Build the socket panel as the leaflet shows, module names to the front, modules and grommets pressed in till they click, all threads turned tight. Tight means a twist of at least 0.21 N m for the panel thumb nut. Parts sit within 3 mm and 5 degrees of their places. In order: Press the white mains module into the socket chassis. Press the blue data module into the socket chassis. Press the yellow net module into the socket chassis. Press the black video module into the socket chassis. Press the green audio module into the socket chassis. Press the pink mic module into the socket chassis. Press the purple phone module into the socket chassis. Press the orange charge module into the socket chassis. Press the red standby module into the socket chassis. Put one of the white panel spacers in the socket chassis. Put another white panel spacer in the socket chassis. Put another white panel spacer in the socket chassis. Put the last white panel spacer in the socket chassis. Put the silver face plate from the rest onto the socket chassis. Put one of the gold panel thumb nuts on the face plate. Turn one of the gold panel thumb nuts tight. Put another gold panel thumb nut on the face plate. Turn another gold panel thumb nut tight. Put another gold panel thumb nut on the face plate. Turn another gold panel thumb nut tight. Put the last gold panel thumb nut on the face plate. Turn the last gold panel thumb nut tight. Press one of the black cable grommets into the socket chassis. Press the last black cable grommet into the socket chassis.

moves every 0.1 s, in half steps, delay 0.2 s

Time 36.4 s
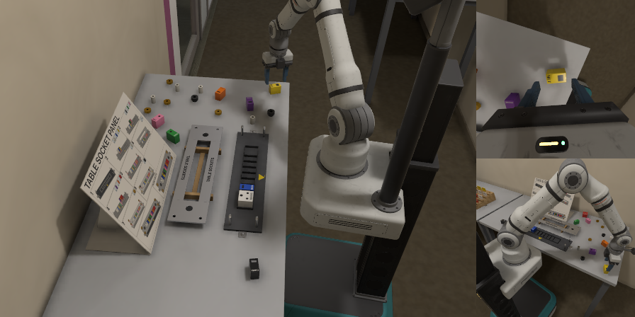C543 R543774657499600500596501528064e566651594

hold
R498516500
R500530500
R500536500
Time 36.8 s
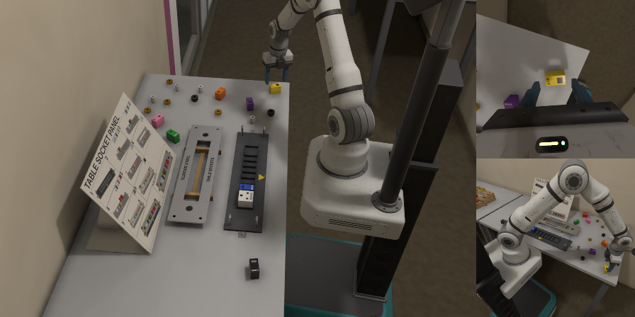C543 R543775658499600501596501528064e566652594

R500534500500500500460
R500524500500500500460
R500516500500500500460
R500508500500500500460
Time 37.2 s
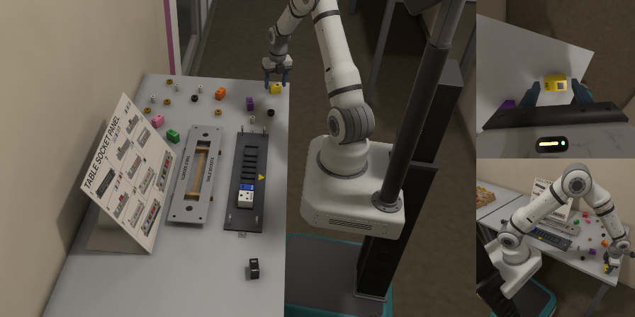C543 R543781658499600501596501528061e565655598

R500504500500500500460
R500502500500500500460
R500502500500500500490
R500502500500500500490
